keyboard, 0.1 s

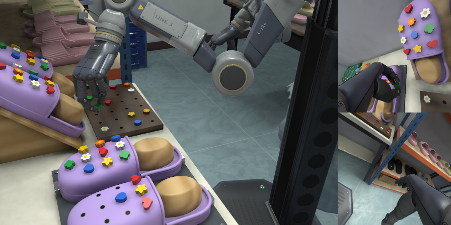R 201 511 1246, 0 100 0, -100 0 -9, 96, tips 15 -12 123, 21 106 124, 4 106 125, -13 107 122, -28 104 102. L -163 388 692, 10 99 -5, 55 -1 83, 12, tips 15 -32 124, 24 -59 126, 7 -60 125, -10 -43 56, -22 -42 51. Base. Camera 523, 0 51 86, 100 -1 0

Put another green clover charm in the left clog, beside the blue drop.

L> d6 r2 s24 l1 x12
